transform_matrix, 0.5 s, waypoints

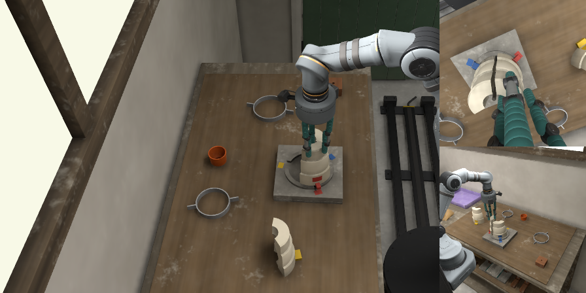R 489 74 202, -1 0 -100, -32 95 0, 36. Base. Camera 493 1037 1290, 18 -65 -74, -98 -13 -12
matrix: -0.948 -0.319 -0.007 0.489 -0.319 0.948 -0.004 0.074 0.008 -0.002 -1.000 0.202; gripper: 0.036
base: 0.000 0.000 0.000

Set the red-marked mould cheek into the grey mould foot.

matrix: -0.947 -0.320 -0.007 0.490 -0.320 0.947 -0.005 0.068 0.008 -0.002 -1.000 0.202; gripper: 0.001
